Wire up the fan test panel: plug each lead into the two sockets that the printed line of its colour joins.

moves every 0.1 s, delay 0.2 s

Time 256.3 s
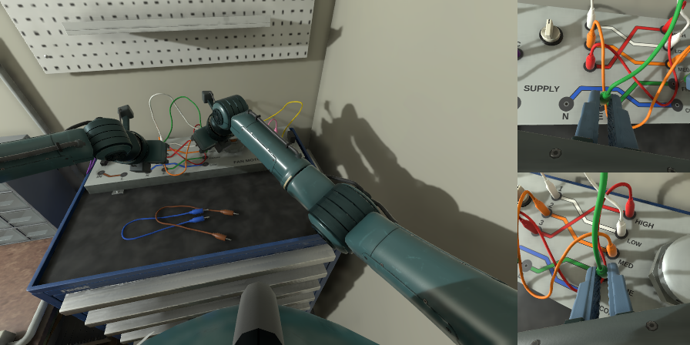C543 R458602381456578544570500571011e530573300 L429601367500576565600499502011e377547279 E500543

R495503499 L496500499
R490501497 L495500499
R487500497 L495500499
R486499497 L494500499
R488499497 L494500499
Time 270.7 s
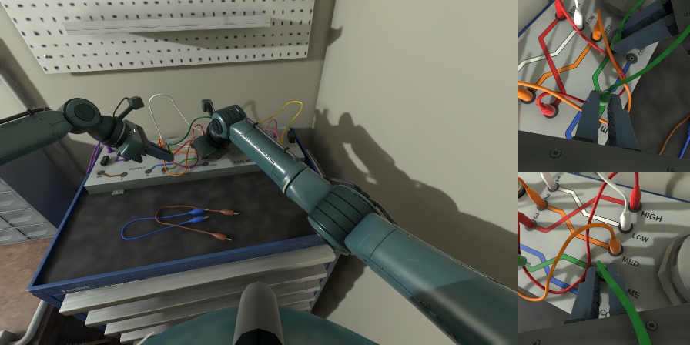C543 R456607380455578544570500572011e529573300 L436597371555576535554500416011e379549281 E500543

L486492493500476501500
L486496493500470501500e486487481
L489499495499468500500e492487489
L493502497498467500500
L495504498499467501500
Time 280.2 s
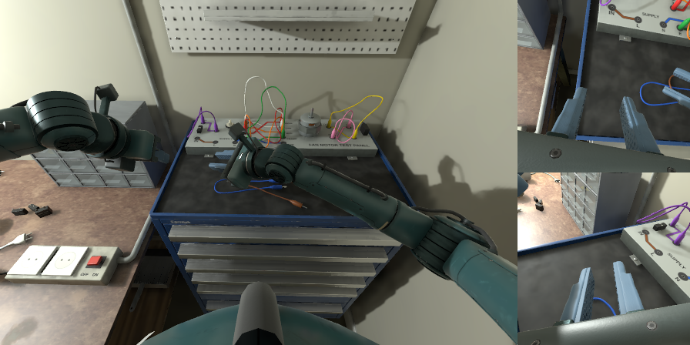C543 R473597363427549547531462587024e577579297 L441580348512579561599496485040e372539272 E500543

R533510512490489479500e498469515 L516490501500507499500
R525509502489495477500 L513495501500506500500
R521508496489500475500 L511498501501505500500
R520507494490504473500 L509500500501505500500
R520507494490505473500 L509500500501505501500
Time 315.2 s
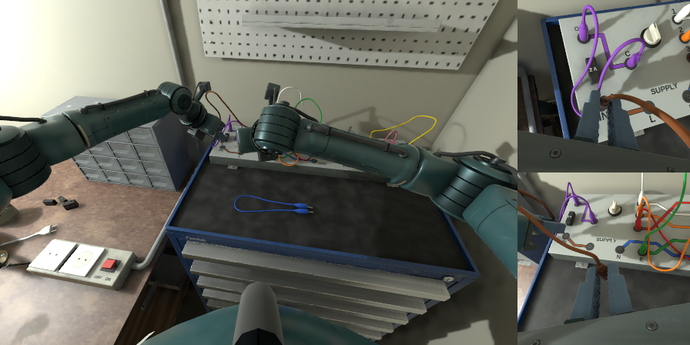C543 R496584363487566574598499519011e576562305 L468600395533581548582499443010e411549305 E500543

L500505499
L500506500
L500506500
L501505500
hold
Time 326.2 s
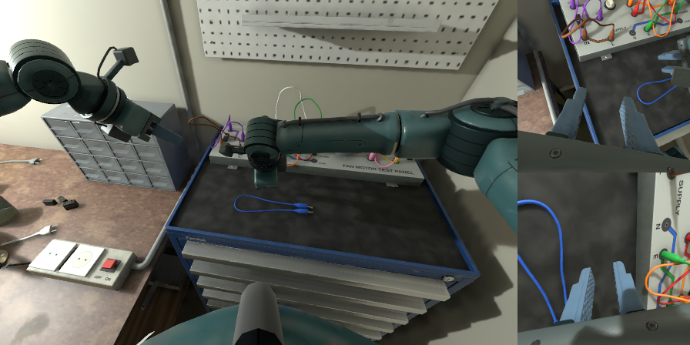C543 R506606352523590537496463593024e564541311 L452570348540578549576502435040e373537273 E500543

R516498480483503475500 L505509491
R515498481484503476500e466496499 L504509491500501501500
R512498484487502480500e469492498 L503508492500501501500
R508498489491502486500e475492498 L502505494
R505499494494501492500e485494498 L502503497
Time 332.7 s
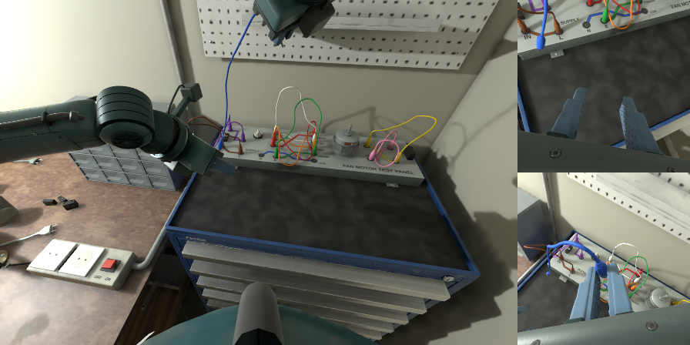C543 R506520359483557581585466541010e586506296 L480579339543577548575499434040e385540288 E500543

L501500500
hold
hold
hold
hold
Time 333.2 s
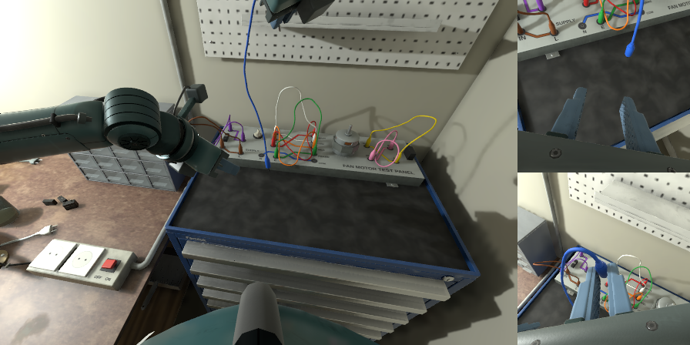C543 R505518360482555582586468540010e586506296 L481579339543577548575499434040e386540289 E500543

hold
hold
hold
hold
hold
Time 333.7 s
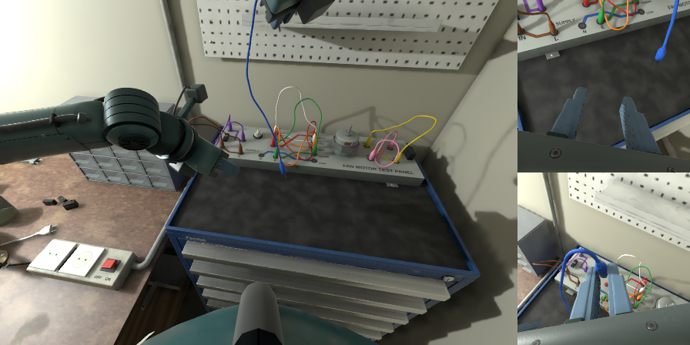C543 R505518360482555582586468540010e586506296 L481579339543577548575499434040e386540289 E500543

hold
hold
hold
hold
hold
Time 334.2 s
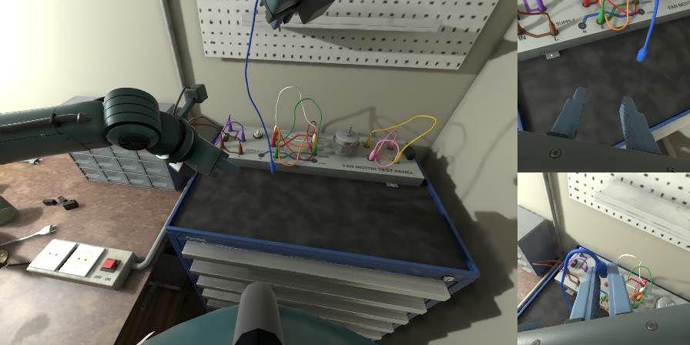C543 R505518360482555582586468540010e586506296 L481579339543577548575499434040e386540289 E500543

hold
hold
hold
hold
hold
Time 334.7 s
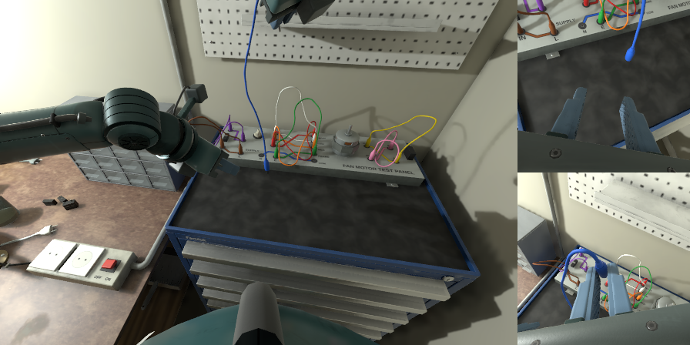C543 R505518360482555582586468540010e586506296 L481579339543577548575499434040e386540289 E500543

hold
hold
hold
hold
hold
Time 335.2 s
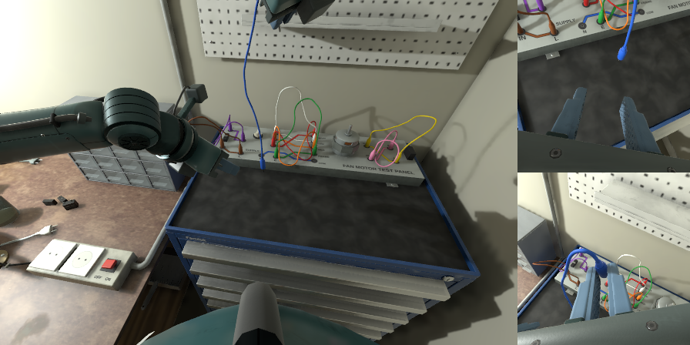C543 R505518360482555582586468540010e586506296 L481579339543577548575499434040e386540289 E500543

hold
hold
hold
hold
hold
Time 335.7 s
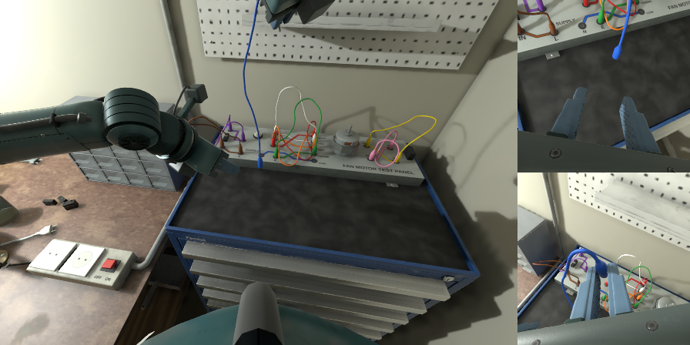C543 R505518360482555582586468540010e586506296 L481579339543577548575499434040e386540289 E500543

hold
hold
hold
hold
hold
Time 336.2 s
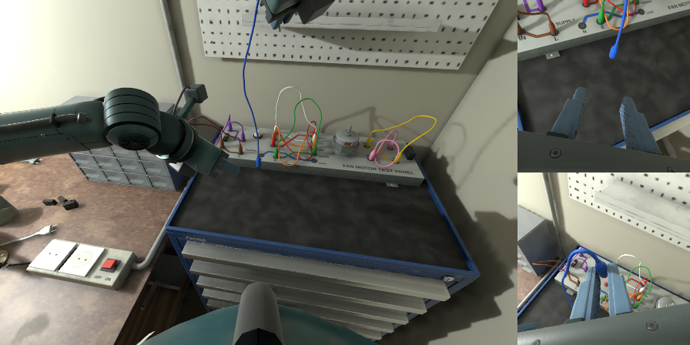C543 R505518360482555582586468540010e586506296 L481579339543577548575499434040e386540289 E500543

hold
hold
hold
hold
hold
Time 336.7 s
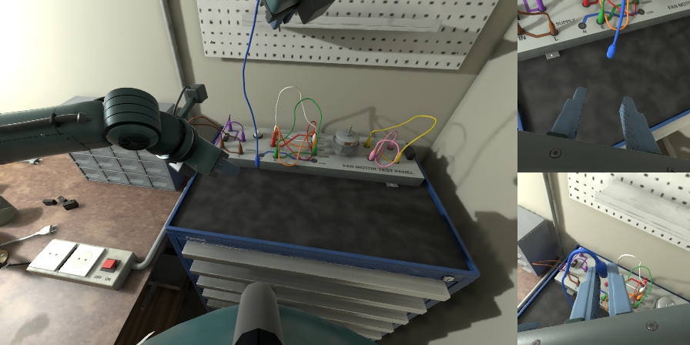C543 R505518360482555582586468540010e586506296 L481579339543577548575499434040e386540289 E500543

hold
hold
hold
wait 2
L504502504
L509505509500500499500
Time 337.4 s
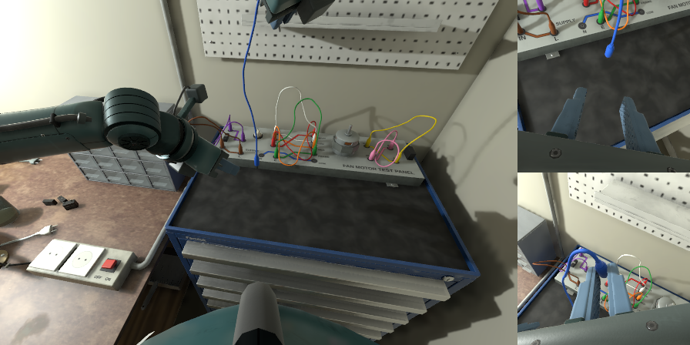C543 R505518360482555582586468540010e586506296 L481579339543577548575499434040e386540289 E500543

L516509517
L520511522501500499500e518503516
Re501498498 L521513523501500499500
L518512520
L515511516500500499500
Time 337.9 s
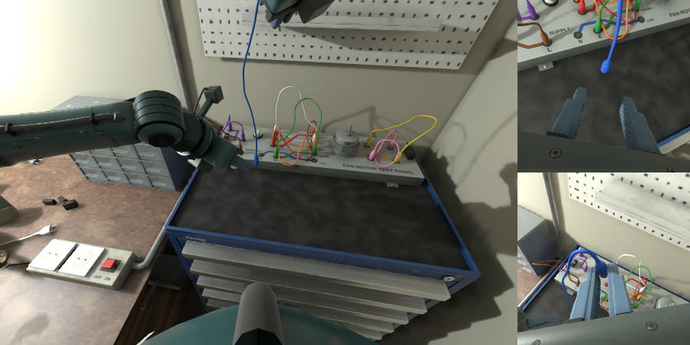C543 R505518360482555582586468540010e586506295 L490584348544576548575498434040e394542296 E500543

L511511513
L509510511
L508509509
L506507507
L504504504
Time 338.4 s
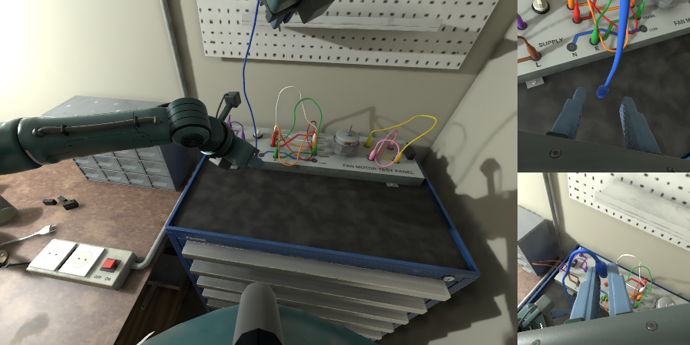C543 R505518360482555582586468540010e586505295 L495590355545575548575498434040e401545300 E500543

L502501502
hold
L500500500
L500500500500500500460
hold
hold
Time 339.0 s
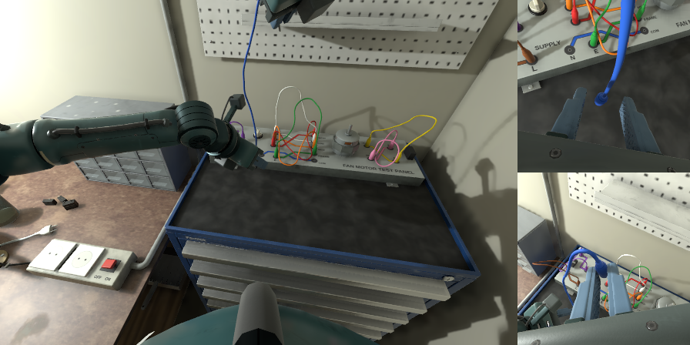C543 R505518360482555582586468540010e586505295 L496590355545575548575498434035e402546301 E500543

hold
hold
hold
hold
hold
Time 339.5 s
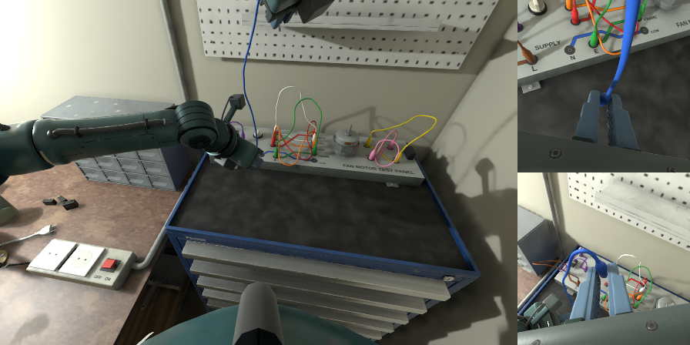C543 R505518360482555582586468540010e586505295 L496590355545575548575498434010e402546301 E500543

R504507501500501501500 L500498502500498500500
R509517503499504502500 L499496504500497500500
R516531505497508503500 L499493507500494499500
R521541506496510504500 L498490510501492498500
R526548507497512505500e514519501 L498488512501491498500
R527550507497513505500e514520501 L498488513501490499500
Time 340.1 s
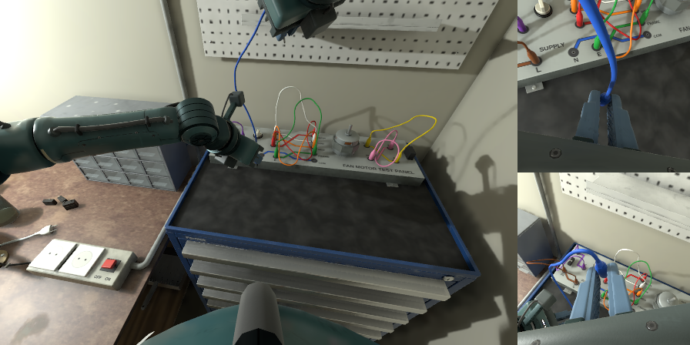C543 R510527361487556581590472534010e590511296 L496588357542575551579497439010e403545302 E500543

R527551508497514505500e512522502 L499490513500490499500
R526552509496513506500e511525502 L499492515500490499500
R525553510496513507500e509526502 L500496518500489500500
R524552511497513507500e508527502 L503500521500488501500
R523552513497513507500e506527502 L504504522499488502500
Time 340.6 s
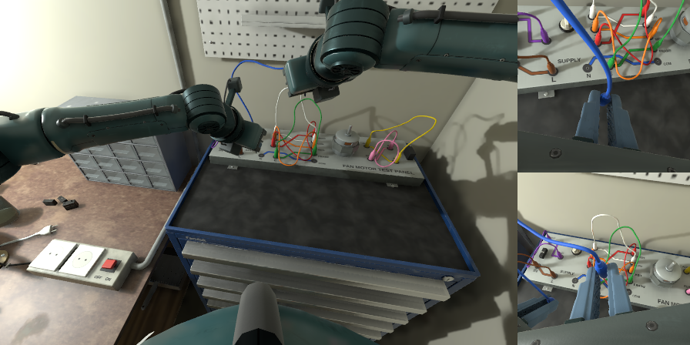C543 R525557366501561579598484511010e596523297 L495583366533574559589496456010e408543304 E500543

R522552514497512507500e506528501 L505505523499489502500
R520552514497511507500e504527501 L505507523500489502500
R518549514498510506500e502524501 L505511523500490502500
R514545514498508505500e498522503 L505518520500493501500
R509540514499505503500 L505524517500496501500
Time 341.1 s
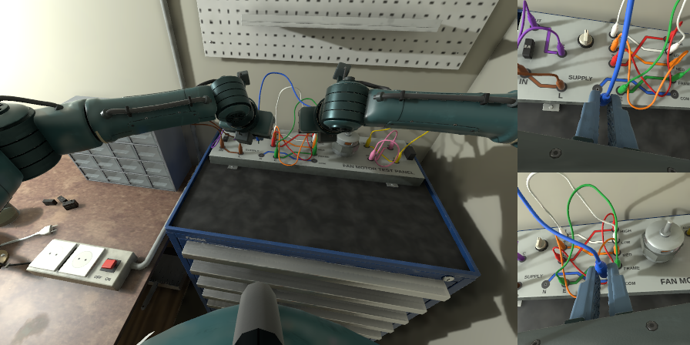C543 R536582372509565576600496492010e598537298 L497586377519575563596498473010e421544309 E500543

R504533510 L504525511
R502526505 L503523506
R501517502 L501517502
R500510501 L501511500
L500505500
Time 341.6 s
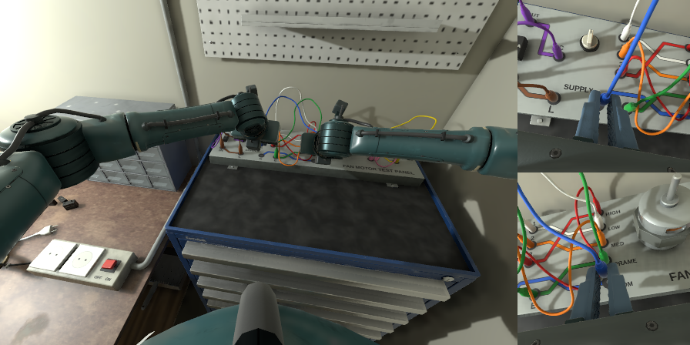C543 R539600378511566574599499486010e596546299 L499598383515576564598500478010e427550309 E500543

hold
hold
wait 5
R499501499 L500501500
R499503499e499497501 L500503500
R499505499 L499505500
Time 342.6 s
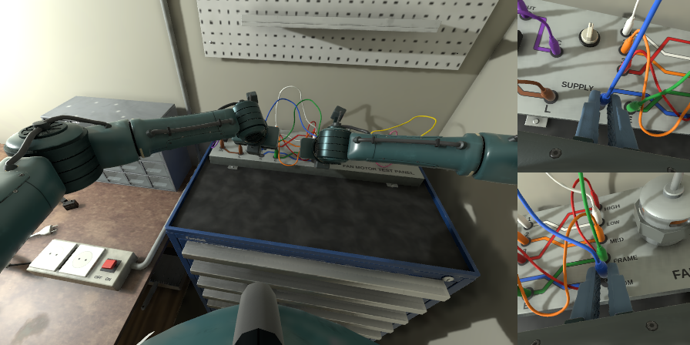C543 R539602378511566574599499486010e596547299 L499600383515576564598499478010e428551309 E500543

R500505500 L499506500
R500507500 L499506500
R500507500 L500506500
R500506500 L501506500
R500505500 L501505500
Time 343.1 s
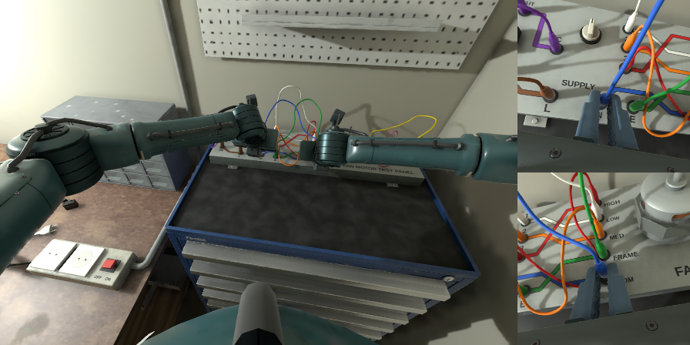C543 R539604377511566574599499486010e595547299 L499602384515576564598499478010e427552309 E500543

hold
hold
hold
R500506500
R499509500
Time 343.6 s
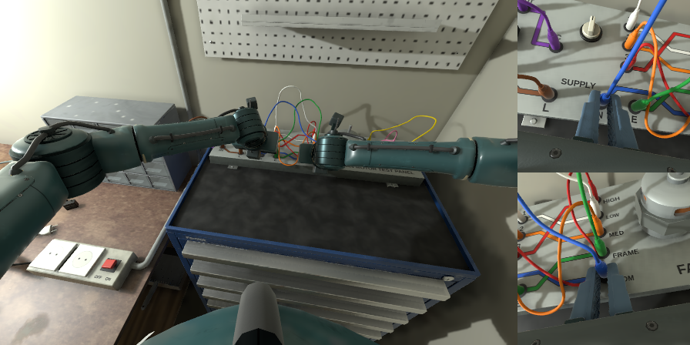C543 R539605378511565575599499486010e595548300 L499603384514575564598500478010e428553309 E500543

R499508500
hold
hold
R500502500
R500500500499500501510
R499499500499500501507
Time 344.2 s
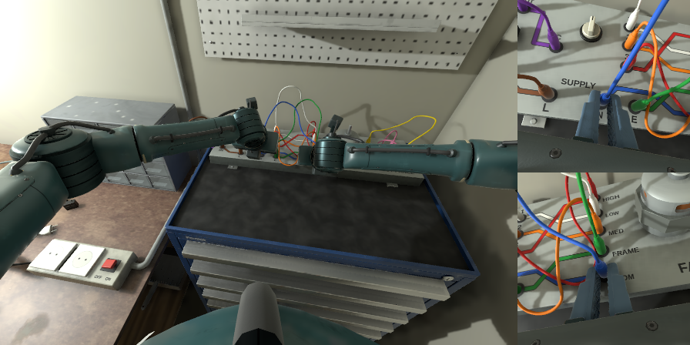C543 R539606378512565575599499485010e595548300 L499603384514575564598500478010e428553309 E500543

hold
hold
hold
R501498501
R501496501
R500496500
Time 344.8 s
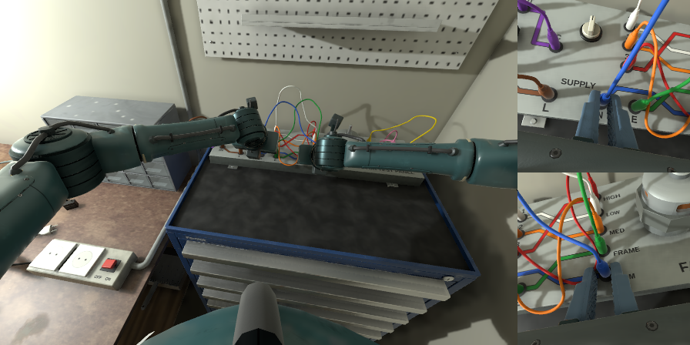C543 R539606378511566574599500485017e595548300 L499603384514575564598500478010e428553309 E500543

hold
hold
R500501500500500500483
hold
hold
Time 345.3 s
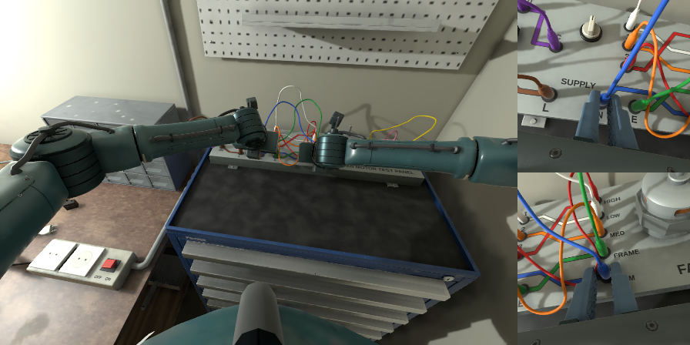C543 R539605377511566575599500485017e595548300 L499603384514575564598500478010e428553309 E500543

hold
hold
hold
L500506500
R500502501 L500510500499500500500e502502500
L500515499498500500500e503503500
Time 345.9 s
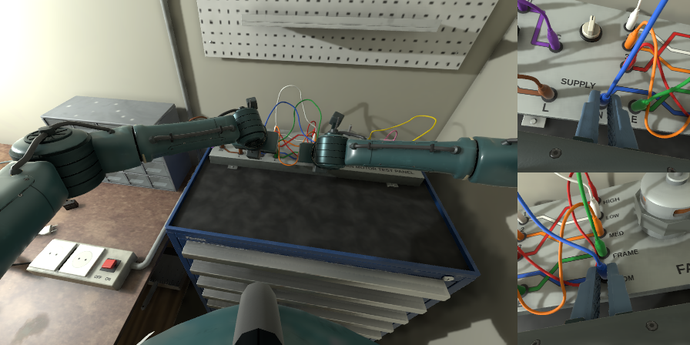C543 R539605377512566575599499485010e595548300 L499603384514575564598500478011e428553309 E500543

R500503501 L500517499496500500500
R500504501 L500519499
R499506501499500500500 L500519498
R499510501497500500500 L500515499
R499516500 L500509499
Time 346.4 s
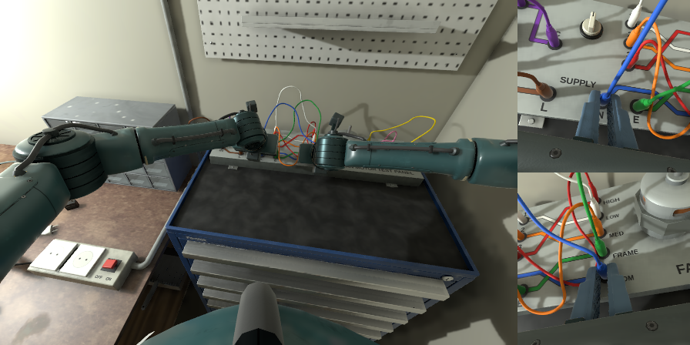C543 R539605378512565575599499485010e595548300 L499606384515575564598499479010e428554310 E500543

R500518500496499501500 L500506499498500501500
R500517500 L500504499
R500515500 L500503499499500500500
R500512500
R500507500498500501500 L500500499
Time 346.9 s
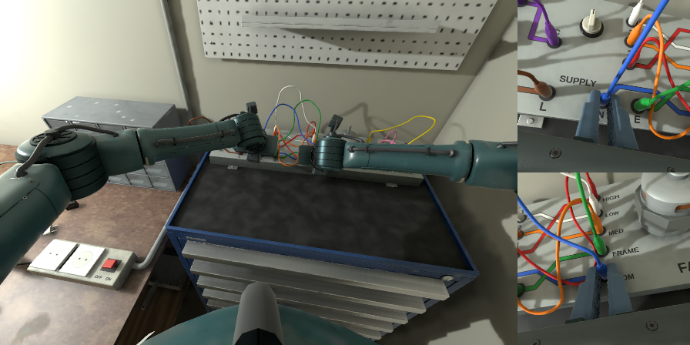C543 R539606378512565575599499485010e595549300 L499606384514576564598499479010e428554310 E500543

R500501501499500500500 L500498499
R500500501 L500497499500501500500
R499499501
L500497499500500500500
hold
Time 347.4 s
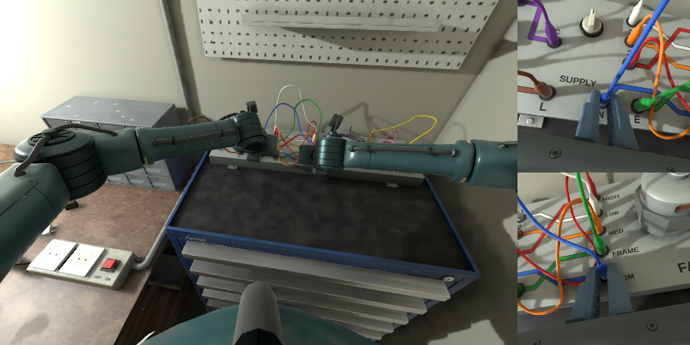C543 R539606377512566574599499485010e595549299 L499606384515576564598499478010e428553309 E500543

hold
hold
R500498500
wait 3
R499497500e499497501
R500496500e501495500
hold
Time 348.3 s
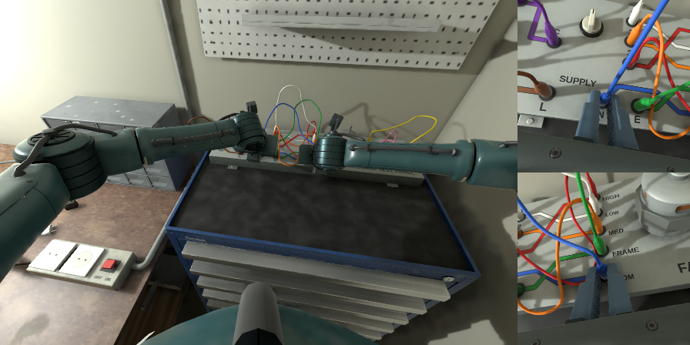C543 R539606377512566574599499485010e595548299 L499606383514576563598499479010e428553309 E500543

hold
R500494500502500500500
R500493500
hold
R500493500
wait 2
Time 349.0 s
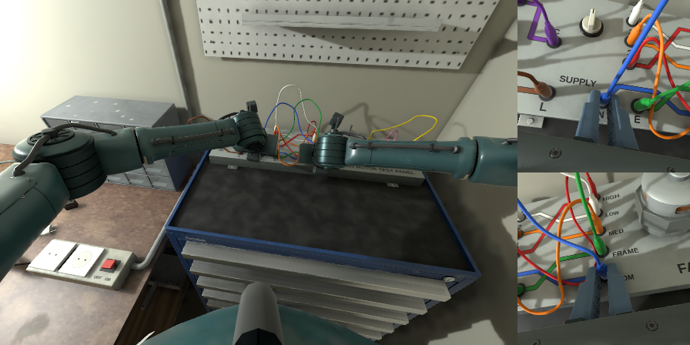C543 R539606377511567573599499486010e595547299 L499606383514576563598499478010e428553309 E500543

R500493500 L500499499
R500490500 L500500499
R500488500
R500491500
R500497498
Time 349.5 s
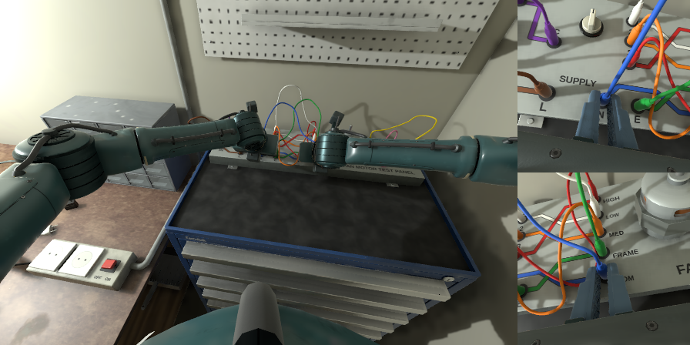C543 R539602378511565575599500485010e596546299 L499606384515576563598499479010e428554309 E500543

R500497499
R500498499
hold
hold
hold
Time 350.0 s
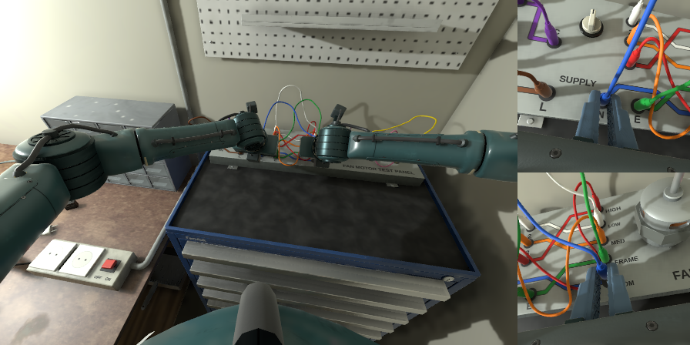C543 R539600377511566575599499485010e596545299 L499606384515576564598499478010e428554309 E500543

hold
R500502499
R500503499
hold
hold
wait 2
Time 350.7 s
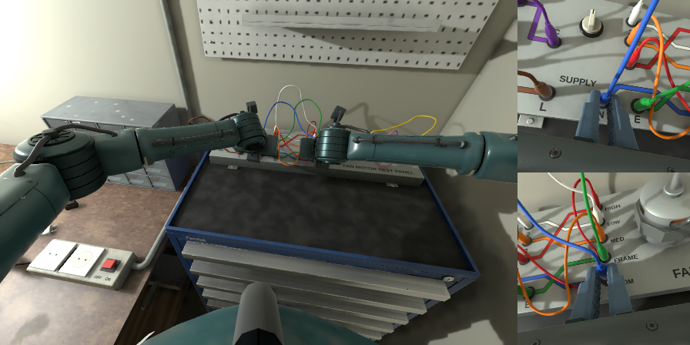C543 R539601377511566575599499485010e596546299 L499606384515576564598499478010e428554309 E500543

hold
R500501500
R500502500
R500505500
R500506500
R500506500
R500504499
R500503499
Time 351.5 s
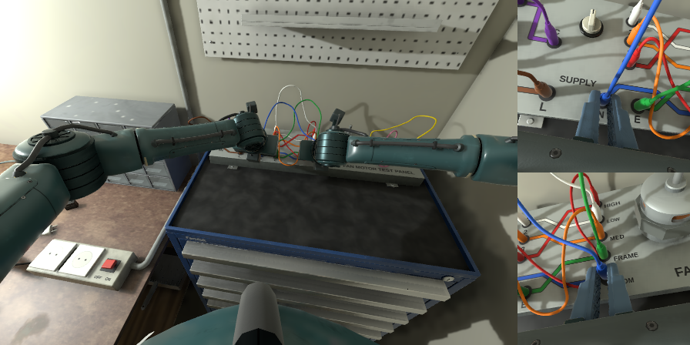C543 R539603377511565575599499485010e595547299 L499606384515576564598499478010e428554309 E500543

hold
hold
hold
R500506499 L500502499
R500510500 L500503499499500500500
R500514499498500500500
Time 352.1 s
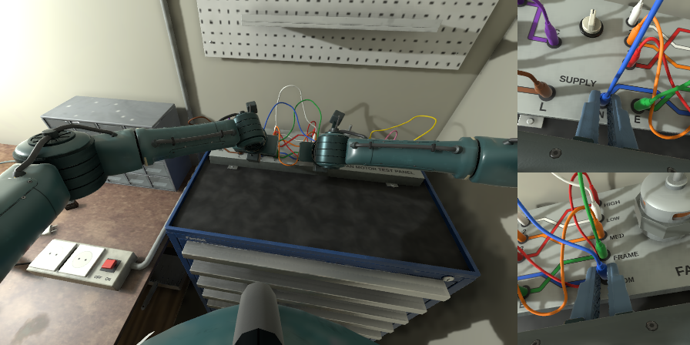C543 R539604378511565575599499485010e595548299 L499606384515576564598499478010e428554309 E500543

R500516499496500501500e498502501
R500517499
R500515499
R500513499 L500500499
R500510499497499500500 L500498499499500500500
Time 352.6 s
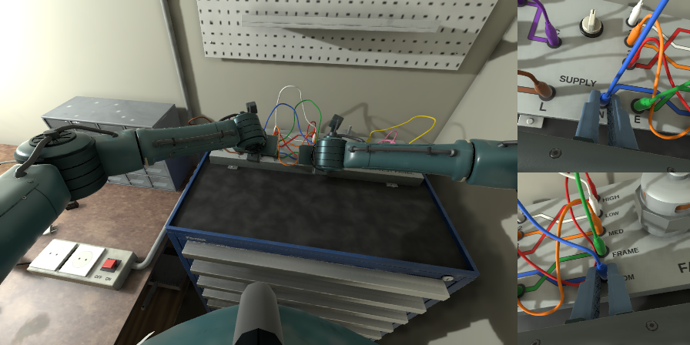C543 R539606378511565575599500485010e595549300 L499606384515576564598499479010e428554310 E500543

R500504499498499500500
R500499500499499500500 L500497499500500500500
R500498500499500500500
hold
hold
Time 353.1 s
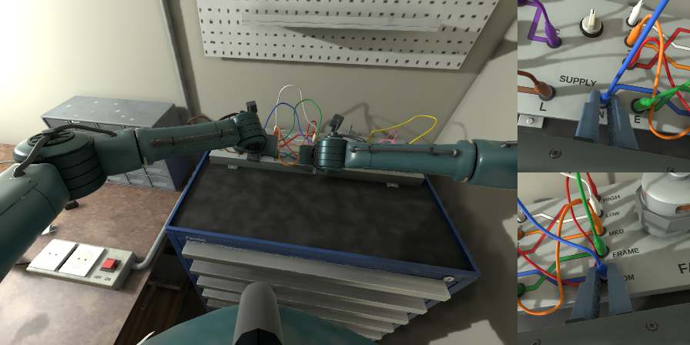C543 R539606377511566575599499486010e595548299 L499606383515576564598499479010e428554309 E500543

hold
hold
R500498500500500500530 L500497499500500500530
hold
hold
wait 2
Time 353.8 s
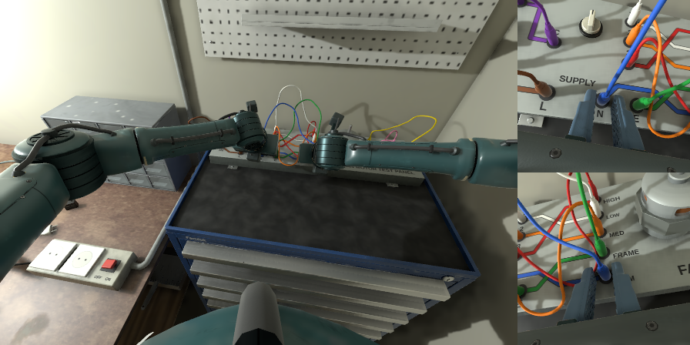C543 R539605378511566575599500486029e595548299 L499605383515576564598499478028e428553309 E500543

hold
R500498498 L500498499
R499494496 L499493495
R498487493 L497486490
R498480489 L496478485e486486499
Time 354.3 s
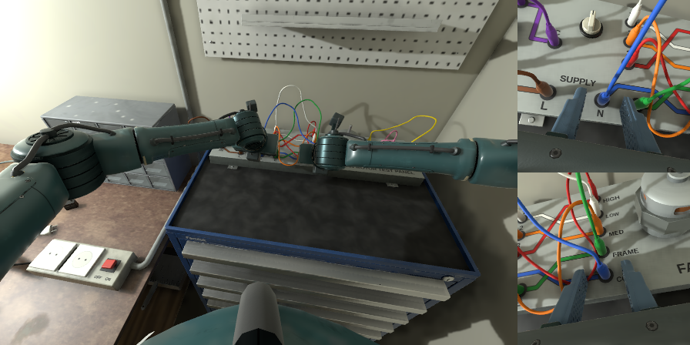C543 R539604377511566574599500486040e596548299 L499604383515576563598499478040e427553309 E500543

R496474485500500499500 L494472480500500499500e484483499
R495470481501500498500 L494467477500500498500e480483497
R492469476500500496500 L492466474500500496500e477486495
R489468471500501495500e496480503 L491468470499500495500e474487493
R488473471500501496500 L492475471499501495500e478488493
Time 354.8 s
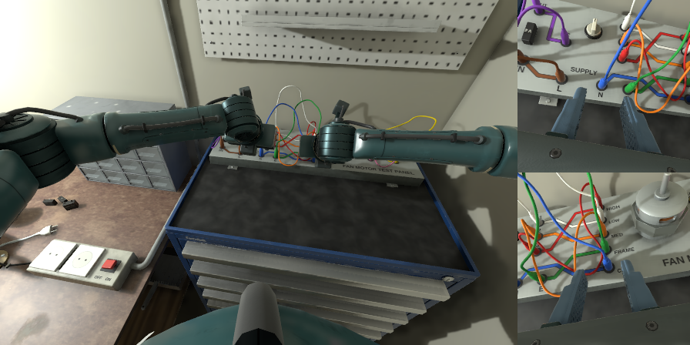C543 R536591368513565575599497486040e598541298 L496589372517575564598496478040e417545308 E500543

R490483476500501498500 L494485476498501497500e483492494
R494492485 L497494485e492497497
R498497494 L500499494e498501499
R500499499500501500500 L500500499
hold
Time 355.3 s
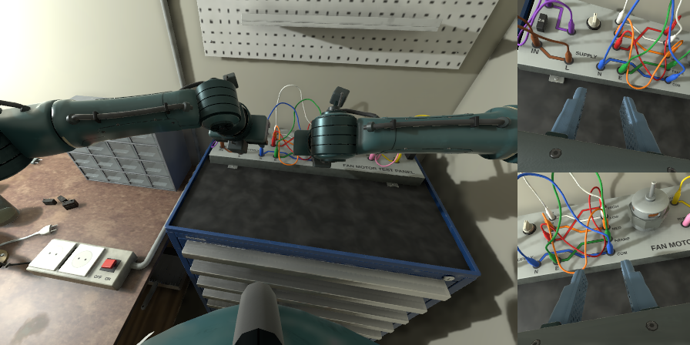C543 R532582358516564575599493484040e596536299 L493582361521575562597491478040e410542305 E500543

hold
hold
hold
R499499501
hold
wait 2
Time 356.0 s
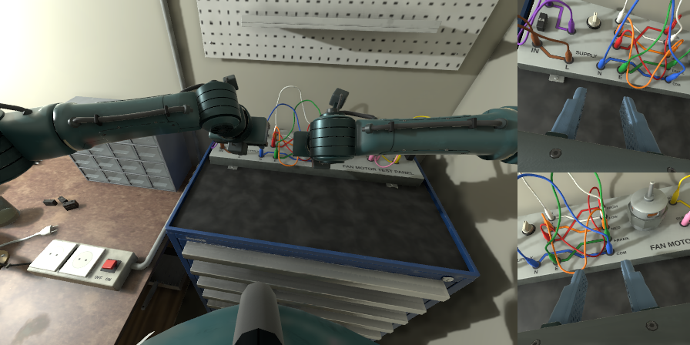C543 R532583358517564575598493484040e596536299 L493582361521576562597491478040e410543305 E500543

hold
hold
hold
hold
hold
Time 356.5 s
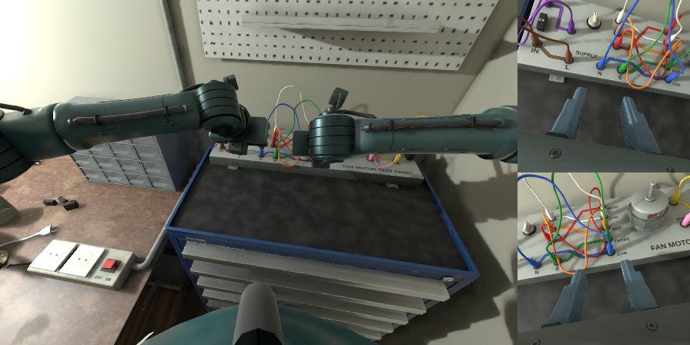C543 R532583358517564575598493484040e596536299 L493582361521576562597491478040e410543305 E500543

hold
hold
hold
hold
hold
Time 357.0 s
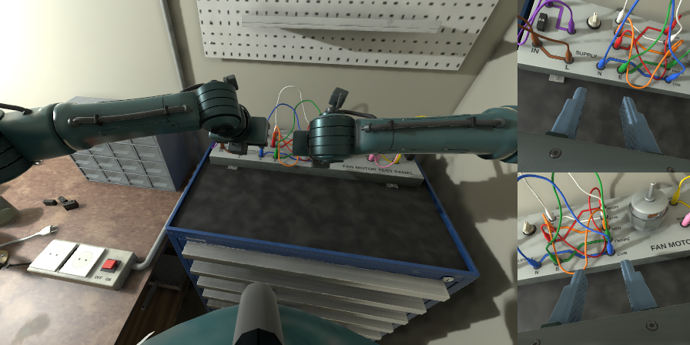C543 R532583358517564575598493484040e596536299 L493582361521576562597491478040e410543305 E500543

done
